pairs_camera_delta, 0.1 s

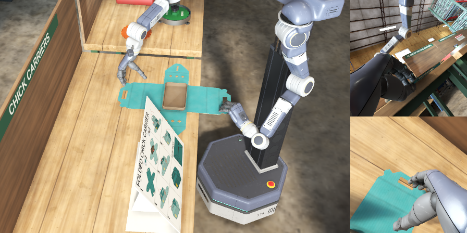R -188 -167 1937, 39 75 53, -92 24 32, 90, tips 15 -6 125, 21 99 125, 4 99 126, -13 100 122, -27 99 105. L 231 -39 1958, -61 -18 77, 18 92 35, 0, tips 17 -39 124, 24 -53 126, 4 -51 124, -12 -47 121, -27 -50 109. Base. Camera 2199, 3 -71 -70

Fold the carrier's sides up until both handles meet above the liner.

R: position x=-25 y=+0 z=+2 rotation rx=-1.5 ry=+3.0 rz=-2.4 grip=+1 thumb thumb_x=+0 thumb_y=+0 thumb_z=+0 index index_x=+0 index_y=+0 index_z=+0 middle middle_x=+0 middle_y=+0 middle_z=+0 ring ring_x=+0 ring_y=+0 ring_z=+0 little little_x=+0 little_y=+1 little_z=+0 | L: position x=+0 y=+4 z=+3 rotation rx=+0.0 ry=-1.8 rz=+1.9 thumb thumb_x=+0 thumb_y=-26 thumb_z=-12 index index_x=-5 index_y=+19 index_z=-9 middle middle_x=+1 middle_y=+4 middle_z=-2 ring ring_x=+0 ring_y=+2 ring_z=-1 little little_x=+0 little_y=-1 little_z=+0 | base forward=+0 left=+0 turn_left=+0.0
